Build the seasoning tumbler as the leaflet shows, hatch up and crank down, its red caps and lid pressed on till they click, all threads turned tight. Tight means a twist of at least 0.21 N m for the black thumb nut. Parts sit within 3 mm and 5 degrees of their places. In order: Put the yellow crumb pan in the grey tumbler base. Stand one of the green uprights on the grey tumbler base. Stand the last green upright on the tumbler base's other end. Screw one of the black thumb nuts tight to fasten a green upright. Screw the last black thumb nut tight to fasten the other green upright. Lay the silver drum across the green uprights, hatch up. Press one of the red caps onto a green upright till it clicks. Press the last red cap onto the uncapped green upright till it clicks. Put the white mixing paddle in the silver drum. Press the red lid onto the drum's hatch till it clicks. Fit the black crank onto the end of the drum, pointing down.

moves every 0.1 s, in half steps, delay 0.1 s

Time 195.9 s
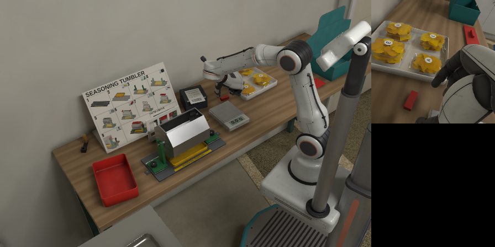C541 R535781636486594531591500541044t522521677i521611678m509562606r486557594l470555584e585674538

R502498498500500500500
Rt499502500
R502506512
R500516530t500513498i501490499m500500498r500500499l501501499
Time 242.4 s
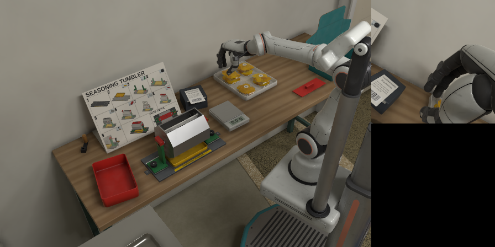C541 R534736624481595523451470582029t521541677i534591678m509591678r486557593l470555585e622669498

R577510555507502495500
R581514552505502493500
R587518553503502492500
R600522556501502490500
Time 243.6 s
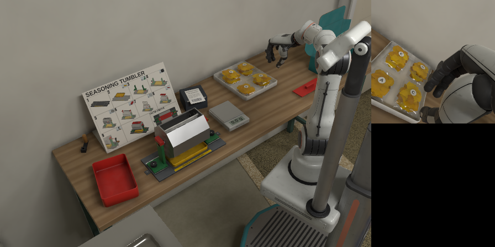C541 R603755657497599514448486584029t521541677i534591678m509591678r486557593l470555585e613667526

R613554518485500494500
R611556514487500494500
R608558512489500495500
R602556507492502497500
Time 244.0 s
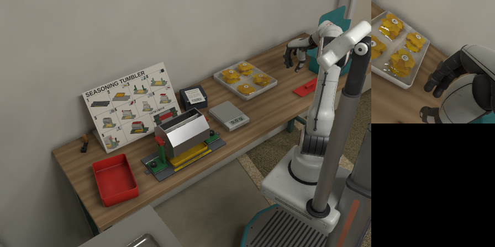C541 R628767660499600503447497585029t521541677i534591678m509591678r486557593l470555585e620671542

R589550505
R571540503498500498500
R552530499
R530516498
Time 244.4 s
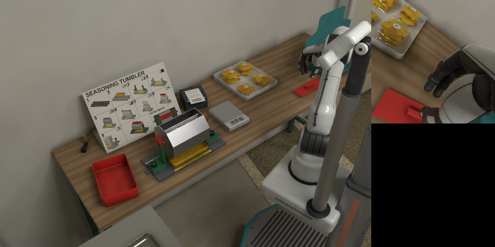C541 R647778661499600499448500585029t521541677i534591678m509591678r486557593l470555585e628675550

hold
hold
hold
hold
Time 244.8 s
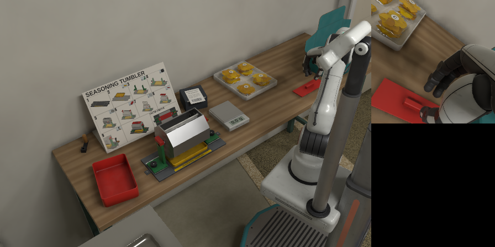C541 R649779661500600499448500585029t521541677i534591678m509591678r486557593l470555585e628675550

hold
R496498499
R496498497
R496500497
hold
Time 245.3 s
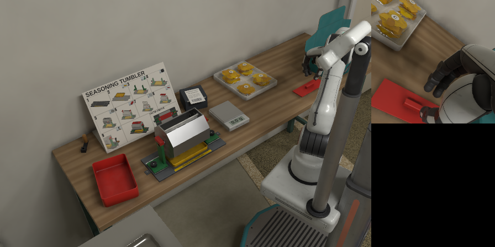C541 R649779661500600500448500585029t521541677i534591678m509591678r486557593l470555585e628675550

hold
hold
R498516496
R497534494
R497542494
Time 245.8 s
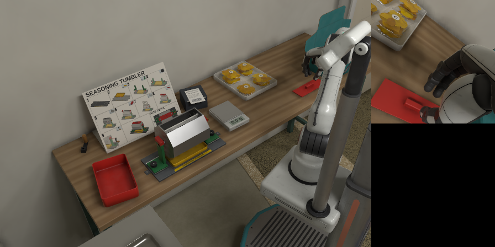C541 R649781661500600500448500585029t521541677i534591678m509591678r486557593l470555585e628675550

R498538496
R498534496
R498528496t500504500i500496500m500497500
R498518498t500506500i500494500m500494500
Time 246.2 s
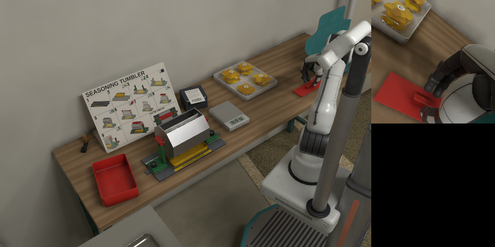C541 R648790660500600499448501585029t521541677i534591678m509591678r486557593l470555585e629677553

R500512498t500506500i500493500
R500506498t500505500i500493500m500494500
Rt500505500i500493500m500494500
Rt500505500i500493500m500494500
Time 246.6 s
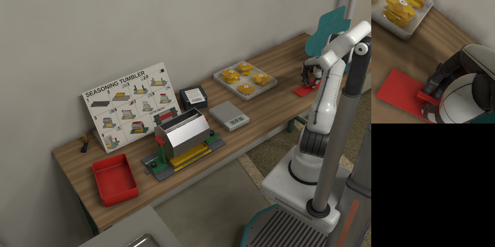C541 R648793660500600499448500585014t521548677i534583679m509585678r486557593l470555585e630677554

Rt500500499m500500499
Rt501512496i498494497m500495497r500500499l500500499
Rt502524492i497489495m499490495r500500496l501500496
Rt504533488i497486494m499486494
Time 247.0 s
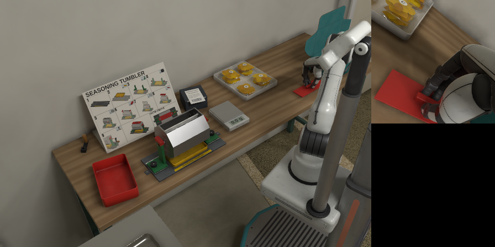C541 R648793660500600499448500585010t521549676i534579678m509582677r486557593l470555584e630678554

Rt504531488i497485494r500500496l501501496
Ri497484494m499486493r500500496l501501496
Rr500501496
R498496498r500501496l500501497
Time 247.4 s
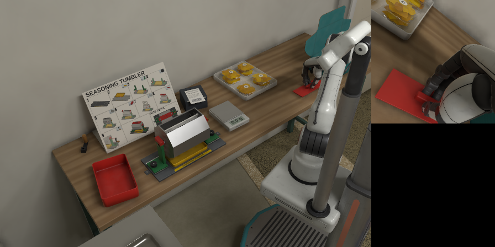C541 R648793660500600500448500585008t521551676i534579678m509581677r486557587l470556579e630677554

R498482498r500501496l500501497
R496466499
R488450500r500501496l500501497
R476440499
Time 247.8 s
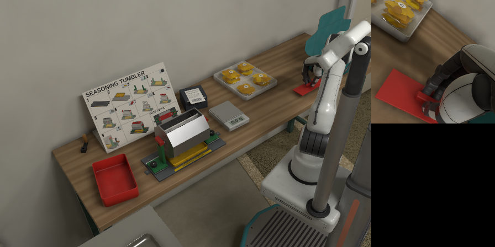C541 R648789660500600500448500585008t521551676i534579678m508581677r486558583l470557575e628676551

R457434497
R437428496r499502498l500501499
R421426494
R406424492
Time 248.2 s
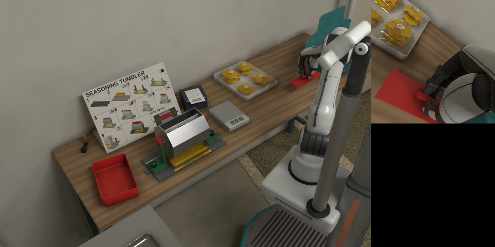C541 R637774660500600500448500585008t521551676i534579678m508581677r486560580l469559573e621672543

R396426489
R392428488500500502500
R387434484
R387438482
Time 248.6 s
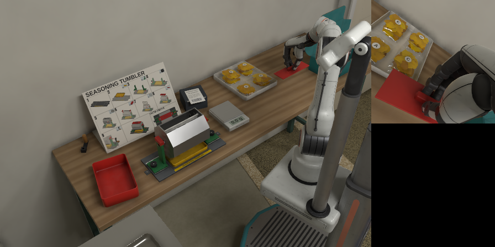C541 R617760658500600500448500586008t521551676i534579678m508581677r486560580l469559573e616669535

R385442480
R382442477
R381448471502498504500
R383454466
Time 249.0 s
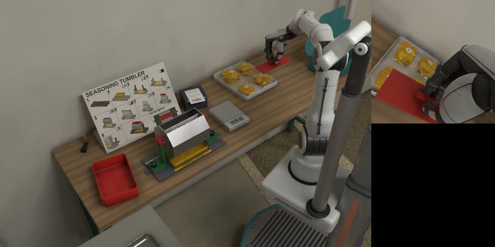C541 R592747654501600500448500586008t521551676i534579678m508581677r486560580l469559573e611667526

R384460460
R384464456
R383468448501500504500
R388474442
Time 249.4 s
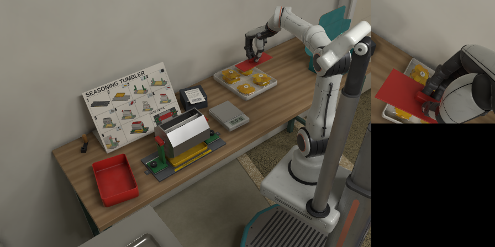C541 R562737645500600502448499585008t521551676i534579678m508581677r486560580l469559573e611667517

R389480433
R390484427
R397488422
R401488416501498504500
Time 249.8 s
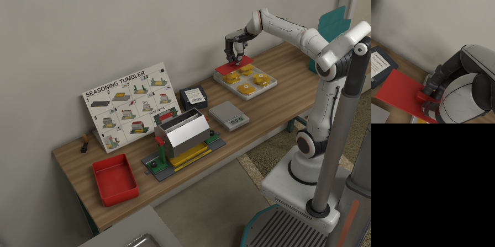C541 R541733632499600502448498585008t521551676i534579678m508581677r486560580l469559573e612667514

R406490411
R412490406
R415492400
R419492399498500502500
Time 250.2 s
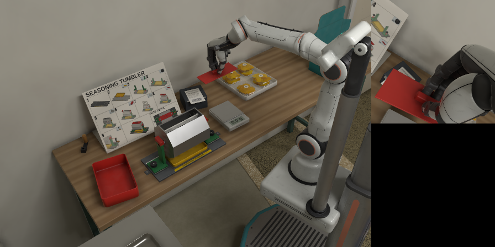C541 R517731610498600504448496585008t521551676i534579678m508581677r486560580l469559573e616667512

R422492395
R428492394498498502500
R430494390498498502500
R432494390
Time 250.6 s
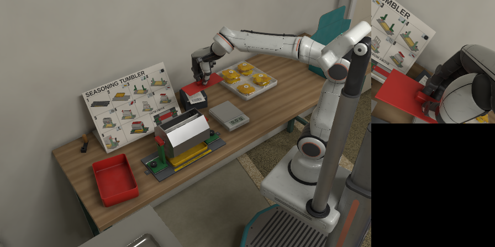C541 R500729587497600505448495585008t521551676i534579678m508581677r486560580l469559573e616667514

R436498393498500502500
R440504393
R449512404
R457522417
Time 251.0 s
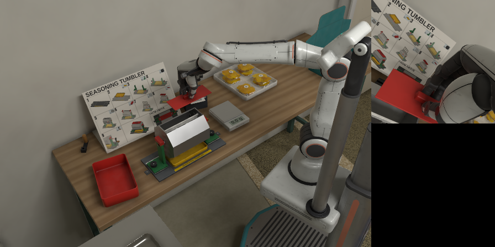C541 R487729566496600506448493585008t521551676i534579678m508581677r486560580l469559573e613667516

R470532441
R481538464
R492536483
R499528492
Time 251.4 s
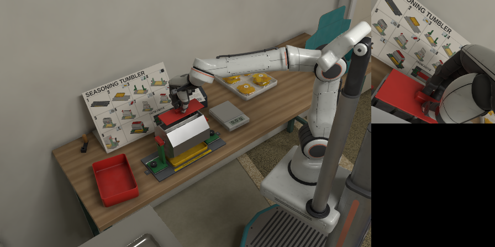C541 R479736552496600505448494585008t521551676i534579678m508581677r486560580l469559573e607667516

R502514498
Ri496483493r500501499
R502498502
hold
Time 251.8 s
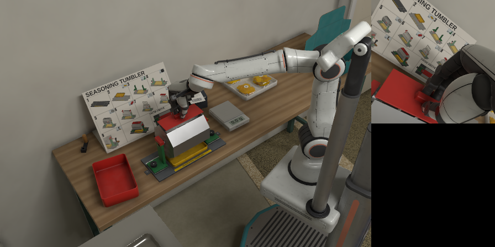C541 R479740550496600504448494585008t521551676i534579678m508581677r486561579l469559572e606667516

hold
hold
R504498503
R506498503
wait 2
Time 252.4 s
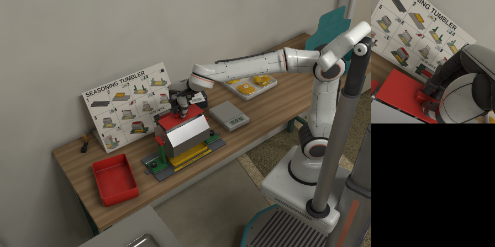C541 R479740550496600504448494585008t521551676i534579678m508581677r486561579l469559572e606667516

R502500502
hold
Rt505538484i495479491m499482491
R502502502t505540482i495478490m499481490
R502506502500498500500i496477490
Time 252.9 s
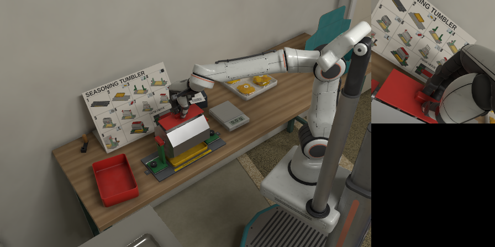C541 R479740551496600504448494585008t521551676i533579678m508581677r486561579l469559572e606667516

R502508502
R502506500
R502506500
R502508502
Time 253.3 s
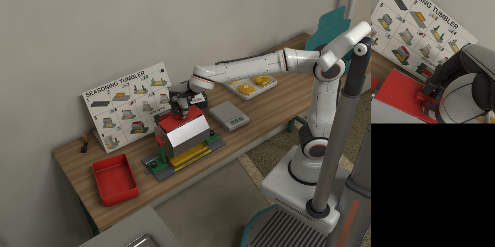C541 R479742551496600504447494585007t521551676i536578678m508581677r486561579l469559572e606667516

R502510502
R502510502
R502510502
R502510502
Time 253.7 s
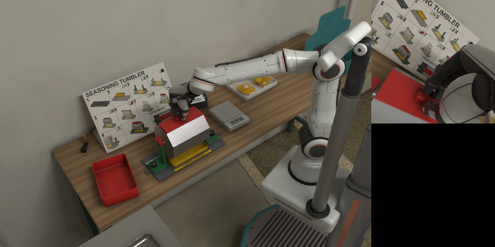C541 R479744551496600504447494585007t521551676i536578678m508581677r486561579l469559572e606667516

R502512500
R502516502
R502520502
R502524502
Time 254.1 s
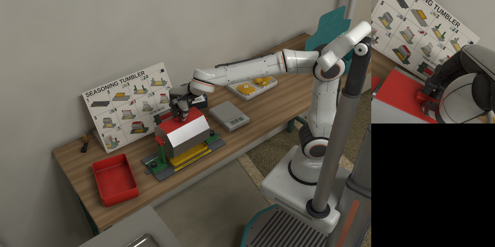C541 R479745551496600504447494585007t521551676i536578678m508581677r486561579l469559572e606667516

Rt505541481i494480491
hold
hold
R502512502
R502504502
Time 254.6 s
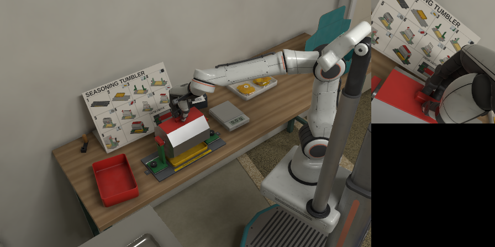C541 R479745551495600504447494585007t521551676i535579678m508581677r486561579l469559572e606667516

R502502502
hold
hold
R502498500
R502494500
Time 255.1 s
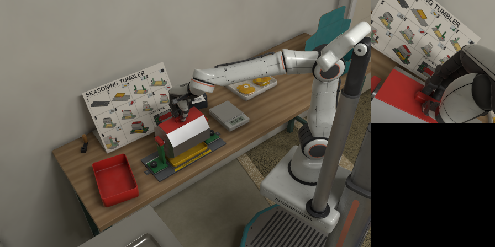C541 R479745551496600504447494585007t521551676i535579678m508581677r486561579l469559572e606667516

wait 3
Rt502522493i497489496m500490496
Rt500501500i500499500m500499500
Rt500499500i500501500m500501500
Rt500499500i500502500m499502500
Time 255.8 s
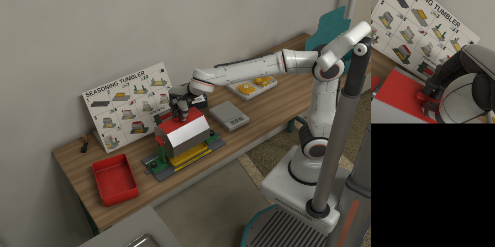C541 R479744551496600504447494585010t521549677i535580679m509582678r486561579l469559572e606667516

Rt500499499i500502499m500502499
Rt500499499i500503499m500502499
Rt500496500i500507500m500505500r500498505l501498503
Ri499506500l501497505
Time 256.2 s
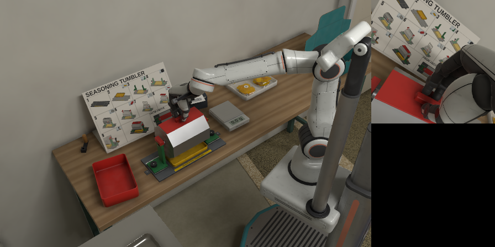C541 R479744551496600504447494585016t521547676i535584678m509585677r486560580l469559573e606667516

Rt500498501m500502501r500498510l501497508
Rr500498507
R504492501r500500505l500500504
R504478501r500500503l501500502
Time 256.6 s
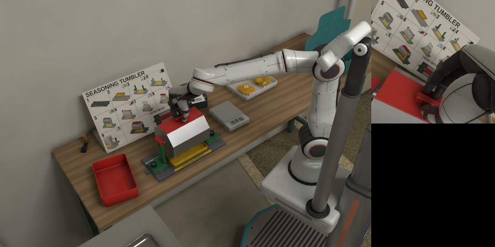C541 R479744551496600504447494585022t521545677i534588678m508587678r486558589l469556581e606667516

R504464499r500500503l501500503
R502460500
R502462500r500499502l500500502
R502466502
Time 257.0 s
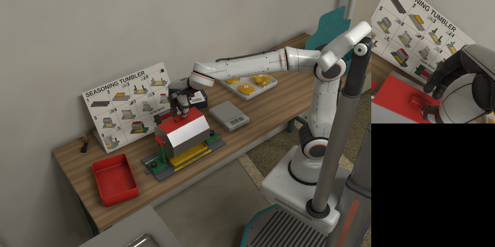C541 R479737551496600504447494585021t521545677i534588678m508587678r486558593l470556584e607667516

R502476502
R502488502
hold
hold
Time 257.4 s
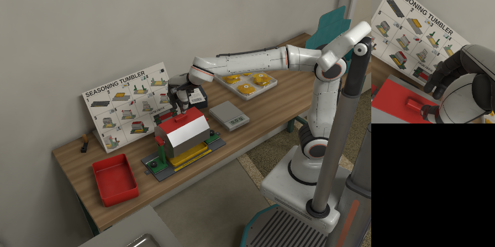C541 R479733551496600504447494585021t521545677i534588678m508587678r486557593l469556584e607667516

hold
Rt500494501i499509503m500496496
Rt500476503i497529505m499480479
Rt500455502i494545502m499475454
Rt501452498i490547496m500483443
Rt501463495i492532494m501495458
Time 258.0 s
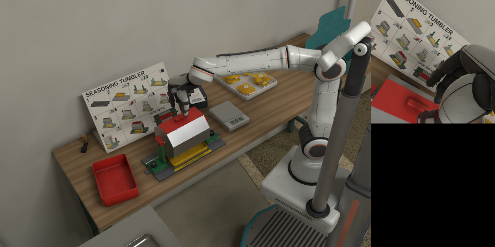C541 R479733551496600504447494585062t521511681i530626682m507563642r486557593l469556584e607667516

Ri494515495m501499479
Rm501498491
Rm501500493
hold
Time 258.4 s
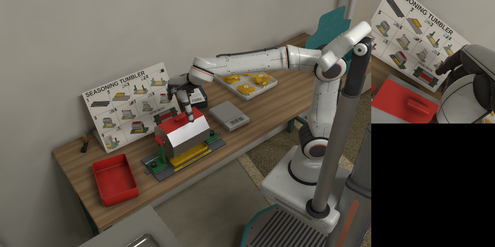C541 R479733551496600504447494585098t522485675i522648676m509560609r486557593l469556584e607667516

Rm500501498
B500502499
B502510497
B504522493
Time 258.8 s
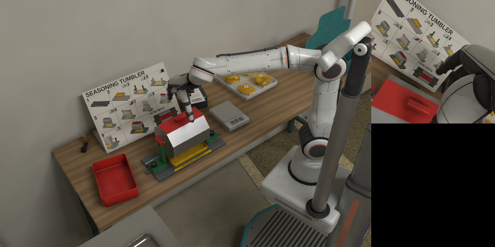C541 R479733551496600504447494585099t522484675i522649676m509562606r486557593l469556584e607667516

B506535488
B508547484
B509554482
B510558481
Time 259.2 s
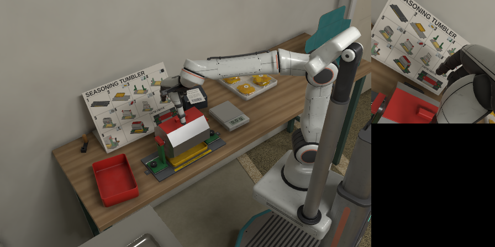C541 R470733547496600504450494586099t522484675i522649676m509562606r486557593l469556584e596667508

B511560480
B511559480
B510554481
B508548484
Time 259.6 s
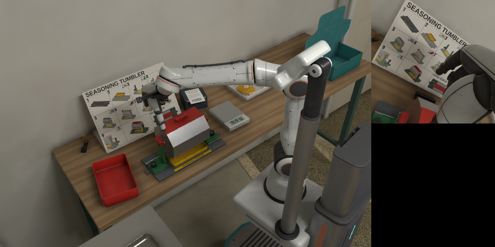C541 R448733539497600505456494590099t522484675i522649676m509562606r486557593l469556584e570667490

B506538486
B503526490
B501514495
hold
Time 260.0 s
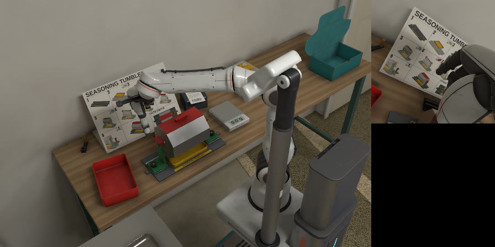C541 R438733536497600505459494591099t522484675i522649676m509562606r486557593l469556584e562667483

hold
hold
hold
hold
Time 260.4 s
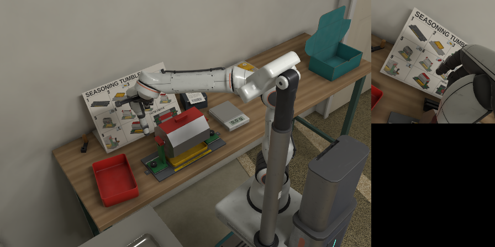C541 R438733536497600505459494591099t522484675i522649676m509562606r486557593l469556584e561667483

hold
hold
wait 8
R477516507502492500500t500510501i500487502
R447532515506484497500t500516501i500481502
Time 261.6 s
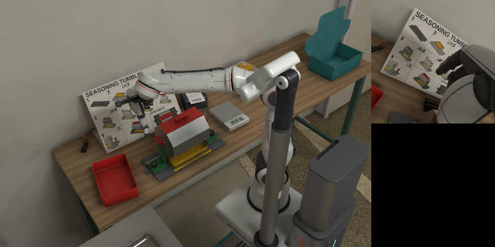C541 R437733536497600505459494591099t522484675i522648676m509562606r486557593l469556584e560667484

R428546519514476498500t500515501i500483501
R422550520521468503500t499512500i499487500
R414556521527460507500t499513500i499487500
R410558521533456504500t500514500i500487500
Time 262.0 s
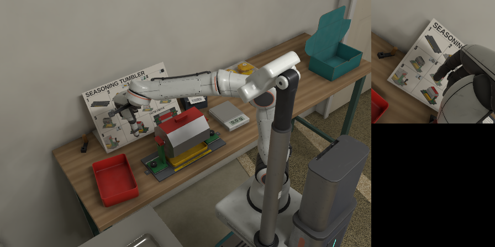C541 R421744541496599516441485579069t521503677i521626678m509562606r486557593l469556584e547668486

R412558519529456492500t500512500i500494500
R417552517524458483500t500504500i500496500
R432540517517466478500t500503500
R445530515511472474500t500502500i500495500
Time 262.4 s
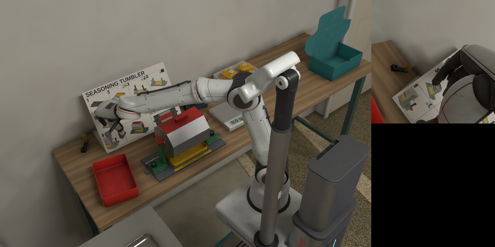C541 R402756546499594533417481553051t521516677i521616678m509562606r486557593l469556584e530674490

R441534515511468474500t501516499i501483499m500500496r500501497l501500497
R432542519513464476500t500502500i500498500m500501500r500500501l501500500
R422550522518460480500t500498500i500505500m500500501r500500501
R414554523520456485500
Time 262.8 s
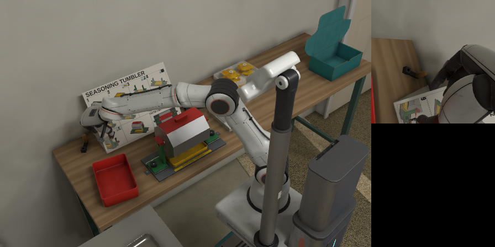C541 R390763549509591541406494534036t522525676i522604677m509562603r486557592l470556583e517681494

R420552522517462492500
R430546521516468498500
R442536517512476502500
R457528511509484505500
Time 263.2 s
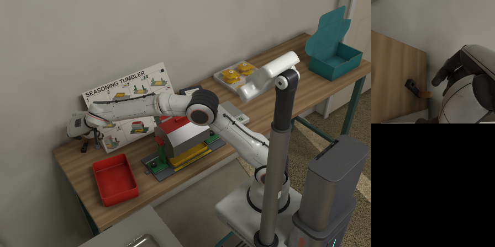C541 R372774555505584554400502506048t521518677i521614678m509562606r486557594l470556584e502694498

R477514507
hold
R502496502500498502500
hold
